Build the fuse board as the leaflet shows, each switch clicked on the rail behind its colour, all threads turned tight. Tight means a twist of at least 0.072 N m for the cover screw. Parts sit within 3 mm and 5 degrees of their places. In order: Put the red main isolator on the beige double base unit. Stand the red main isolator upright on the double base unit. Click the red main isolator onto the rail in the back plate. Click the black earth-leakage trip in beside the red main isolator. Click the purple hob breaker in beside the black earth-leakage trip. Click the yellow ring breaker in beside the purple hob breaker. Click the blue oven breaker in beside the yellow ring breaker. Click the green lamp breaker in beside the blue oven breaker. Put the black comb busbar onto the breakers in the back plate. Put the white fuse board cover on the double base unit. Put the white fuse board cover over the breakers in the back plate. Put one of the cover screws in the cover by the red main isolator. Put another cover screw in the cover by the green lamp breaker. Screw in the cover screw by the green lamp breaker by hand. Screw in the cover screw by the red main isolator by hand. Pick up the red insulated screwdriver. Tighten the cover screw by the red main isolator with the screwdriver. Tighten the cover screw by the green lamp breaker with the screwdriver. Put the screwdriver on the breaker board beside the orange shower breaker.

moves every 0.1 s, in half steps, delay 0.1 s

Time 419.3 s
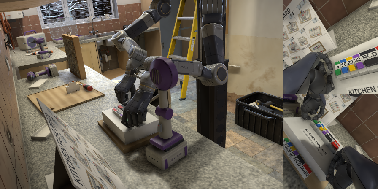C522 R473609491500600499435499424000t518541604i519553604m507543570r490541562l478540556e466550587 L483608440500600500571500570002t513464605i523439608m506456574r490458566l478460559e568582490

Lt502496499i498505499
Lt501492498i501509498
Lt499492498i501508498
hold
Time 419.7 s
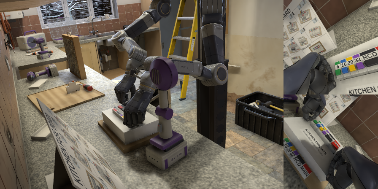C522 R473609491500600499435499424000t518541604i519553604m507543570r490541562l478540556e466550587 L483608440500600500571500570000t519462605i519442607m506456574r490458566l478460559e568582490

Li501506497
Lt498494497i502506497
Li503507497
Lt497493497i503507497
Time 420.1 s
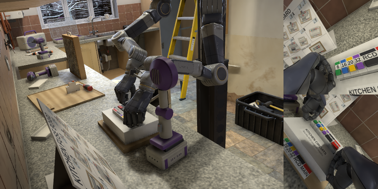C522 R473609491500600499435499424000t518541604i519553604m507543570r490541562l478540556e466550587 L483607440500600500571500570000t517461605i519442608m506456574r490458566l478460559e568582490

hold
Lt498492497i501508497
hold
Lt497498500i502503500
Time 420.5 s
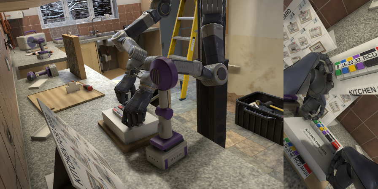C522 R473609491500600499435499424000t518541604i519553604m507543570r490541562l478540556e466550587 L483607440500600500571500570000t513460606i523443608m506456574r490458566l478460559e568582490

Lt496500499i503500499
Lt495501499i503498499
Lt497503500
Lt503504500i498495500
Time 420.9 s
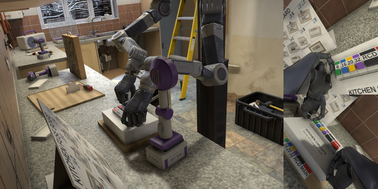C522 R473609491500600499435499424000t518541604i519553604m507543570r490541562l478540556e466550587 L483608440500600500571500570000t508460605i527444607m506456574r490458566l478460559e568582490

Lt508505500i493495500
Lt510504500i490496500
Lt508501500i493499500
Lt504498499i497504499
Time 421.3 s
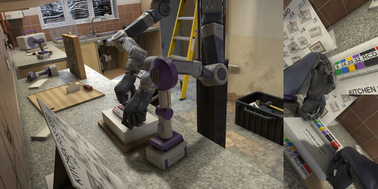C522 R473609491500600499435499424000t518541604i519553604m507543570r490541562l478540556e466550587 L483608440500600500571500570003t516465605i520438607m506456574r490458566l478460559e568582490

Lt501493498i500508498
Lt500492498i501509498
Lt499494498
Lt499497499
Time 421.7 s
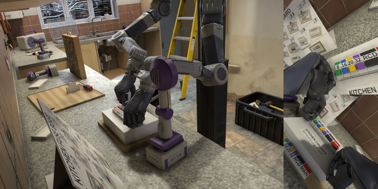C522 R473609491500600499435499424000t518541604i519553604m507543570r490541562l478540556e466550587 L483608440500600500571500570000t519458603i519443607m506456574r490458566l478460559e568582490

Lt498498500i502505498
L502500503
R503514505 Lt497498500i502505498
Li502506497
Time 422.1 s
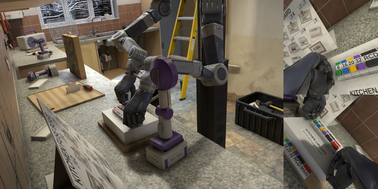C522 R473609491500600499435499424000t518541604i519553604m507543570r490541562l478540556e466550587 L483607439500600500571500570000t517456603i520444608m506456574r490458566l478460559e568582490

Lt497497499
Lt498497500i501506498
hold
Lt495505502i503500500
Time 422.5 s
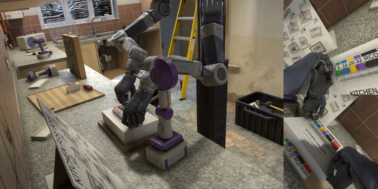C522 R473609491500600499435499424000t518541604i520553604m507543570r490541562l478540556e466550587 L483607439500600500571500570000t513454603i523445608m506456574r490458566l478460559e568582490

Lt493507502i504497500
Lt494507501
Lt500506501i501496500
Lt507505500i496495500
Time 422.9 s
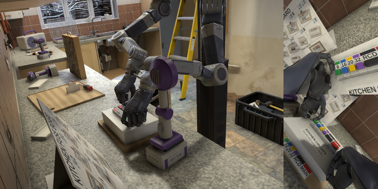C522 R473609491500600499435499424000t518541604i519553604m507543570r490541562l478540556e466550587 L483608440500600500571500570000t507460605i527443608m506456574r490458566l478460559e568582490

R503516505 Lt511504500i492495500
Lt509502500i492498500
Lt505500499i495502499
Lt502495498i499506498
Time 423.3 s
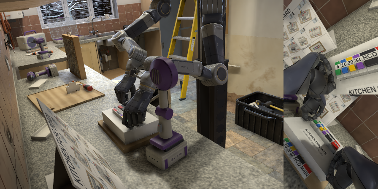C522 R473609491500600499435499424000t518541604i519553604m507543570r490541562l478540556e466550587 L483608440500600500571500570003t518465605i519438608m506456574r490458566l478460559e568582490

Lt501492498i501509498
Lt499493499i501508498
hold
Lt498498500
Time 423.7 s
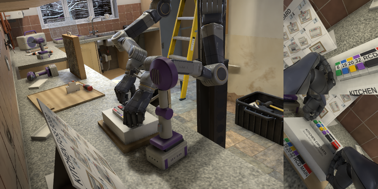C522 R473609491500600499435499424000t518541604i519553604m507543570r490541562l478540556e466550587 L483607440500600500571500570000t518458603i519444607m506456574r490458566l478460559e568582490

Lt498498499i502505497
R503514505 Lt498498499
Lt498498500i503505498
Lt497498500i502506498
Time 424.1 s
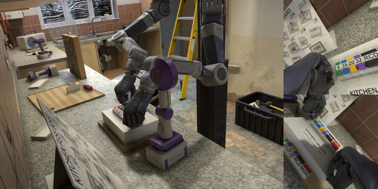C522 R473609491500600499435499424000t518541604i519553604m507543570r490541562l478540556e466550587 L483607439500600500571500570000t516456603i520444607m506456574r490458566l478460559e568582490

Lt498497500i502506498
Li500506497
Lt496504502i502501500
Lt493506502i503498500
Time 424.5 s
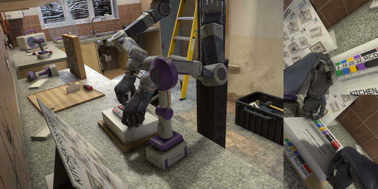C522 R473609491500600499435499424000t518541604i520553604m507543570r490541562l478540556e466550587 L483607439500600500571500570000t514454603i524446608m506456574r490458566l478460559e568582490

Lt493507502i503497500
Lt497506501i502496500
Lt504506500i497495500
R503516505 Lt510505500i493495500
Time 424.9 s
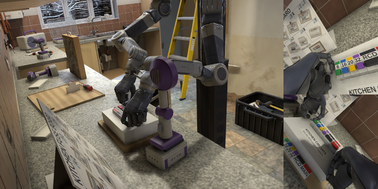C522 R473609491500600499435499424000t518541604i519553604m507543570r490541562l478540556e466550587 L483608440500600500571500570000t507461605i527442608m506456574r490458566l478460559e568582490

Lt511503500i491496500
Lt507500499i494500499
Lt503496499i498505499
Lt501493498i501509498
